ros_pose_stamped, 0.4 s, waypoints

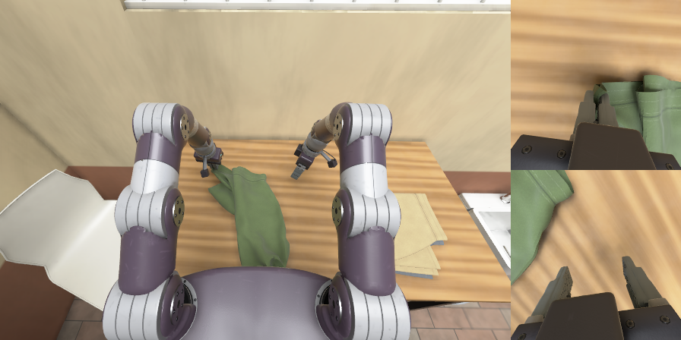R 559 -165 900, 8 19 -98, 91 -42 -1, 72. L 583 176 886, 25 -4 -97, -16 -99 0, 8. Base. Camera 19 0 1605, 60 1 -80, 1 -100 0
right_pose: {position: {x: 0.5591, y: -0.1651, z: 0.9000}, orientation: {x: -0.839, y: -0.534, z: -0.087, w: 0.061}}
right_gripper: {position: 0.0717}
left_pose: {position: {x: 0.5830, y: 0.1761, z: 0.8863}, orientation: {x: 0.988, y: -0.079, z: 0.130, w: 0.010}}
left_gripper: {position: 0.0083}
base: {forward: 0.0000, left: 0.0000, turn_left: 0.000}

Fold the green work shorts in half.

right_pose: {position: {x: 0.5590, y: -0.1647, z: 0.9001}, orientation: {x: -0.839, y: -0.534, z: -0.087, w: 0.060}}
left_pose: {position: {x: 0.5737, y: 0.2319, z: 0.8979}, orientation: {x: 0.992, y: -0.006, z: 0.129, w: 0.000}}
left_gripper: {position: 0.0047}
base: {forward: -0.0001, left: 0.0000, turn_left: 0.000}
